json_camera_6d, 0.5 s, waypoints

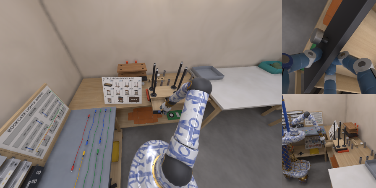R 227 165 958, -7 46 88, -9 -89 45, 7, tips 0 -20 146, 5 6 146, -5 5 146. Base. Head -6 46. Camera 1609, 0 -70 -72
{"arm": {"position": [0.227, 0.165, 0.958], "rotation": [-0.993, 0.045, -0.106, -0.088, -0.887, 0.454], "gripper": 0.007, "thumb": [0.000, -0.020, 0.146], "index": [0.005, 0.006, 0.146], "middle": [-0.005, 0.005, 0.146]}, "base": [0.000, 0.000, 0.000], "head": [-0.100, 0.797]}

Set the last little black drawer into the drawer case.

{"arm": {"position": [0.226, 0.116, 0.997], "rotation": [-0.992, 0.049, -0.112, -0.097, -0.875, 0.474], "gripper": 0.040, "thumb": [0.000, 0.014, 0.124], "index": [-0.029, -0.017, 0.108], "middle": [0.031, -0.018, 0.107]}, "base": [0.000, 0.000, 0.000], "head": [-0.101, 0.797]}
